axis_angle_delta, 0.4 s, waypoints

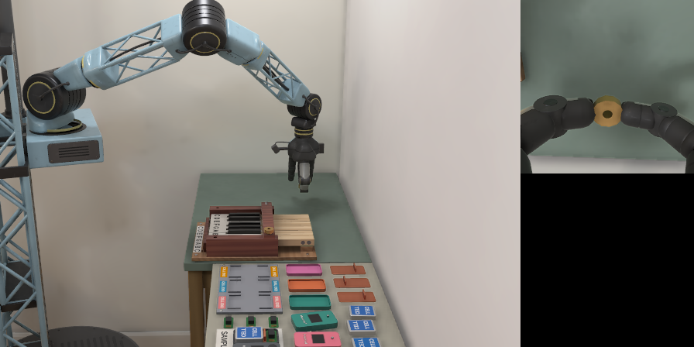R 798 -104 80, 1 0 -100, 29 96 0, 20, tips 0 -22 157, 30 108 171, 0 20 159, -30 100 175. Camera 6 -2009 833, 30 90 -32, 95 -32 0

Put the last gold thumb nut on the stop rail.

position: -8.0 -4.5 3.1; rotation: 0.00 0.01 1.00 28.0; gripper: 0.5; thumb: 0.0 1.7 -0.9; index: 0.0 0.0 0.0; middle: 0.0 -2.7 -1.6; ring: 0.0 0.0 0.0
